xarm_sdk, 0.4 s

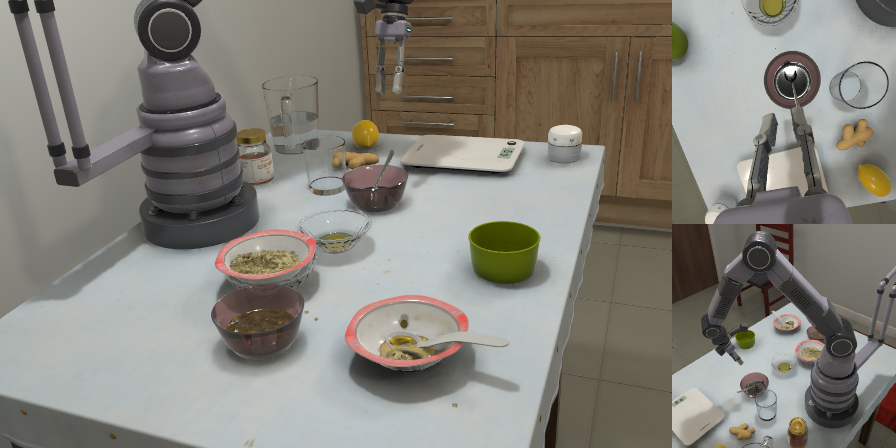R 292 193 206, -2 -34 -94, -100 3 0, 17. Camera 707 -940 524, -39 82 -43, 92 39 -8
arm.set_servo_cartesian([292.3, 193.3, 206.3, 179.7, -19.8, -91.8])
arm.set_gripper_position(157)

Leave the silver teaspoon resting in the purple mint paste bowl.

finish()
